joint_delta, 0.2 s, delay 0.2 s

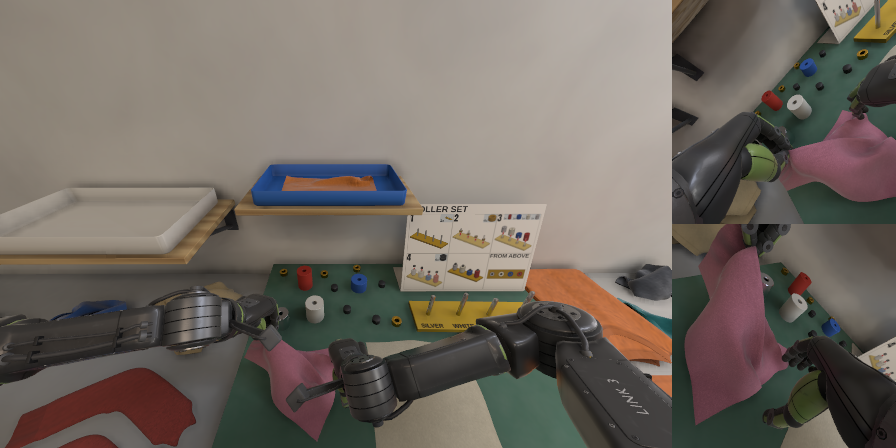R joints 72 24 -101 125 -152 86 -86, 372 -8 52, 1 0 -100, 98 22 1, 74, tips 15 2 125, 21 92 125, 4 92 126, -12 92 121, -27 91 109. L joints 79 57 -88 134 46 -72 67, 413 150 143, 2 0 -100, -96 27 -2, 0, tips 15 -53 119, 22 -58 126, 4 -56 125, -12 -50 122, -28 -52 109. Torso joints 470. Base. Head 0 32. Camera 111 1 613, 85 0 -52, 0 -100 0

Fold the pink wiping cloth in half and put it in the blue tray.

R501489503487504498498501t500500500i500500500m500501500r500500500l499503499 L512478510473520496489500t506474482i497525488m501513493r500499500l500499500 E501500
